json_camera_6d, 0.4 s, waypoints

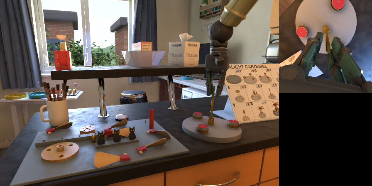R 307 -8 720, -1 98 22, -82 -13 55, 22. Base. Camera 311, 0 -98 -21
{"arm": {"position": [0.307, -0.008, 0.720], "rotation": [-0.569, 0.179, -0.803, -0.822, -0.131, 0.554], "gripper": 0.022}, "base": [0.000, 0.000, 0.000]}

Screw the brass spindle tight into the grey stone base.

{"arm": {"position": [0.303, -0.008, 0.722], "rotation": [-0.336, 0.206, -0.919, -0.942, -0.081, 0.326], "gripper": 0.000}, "base": [0.000, 0.000, 0.000]}
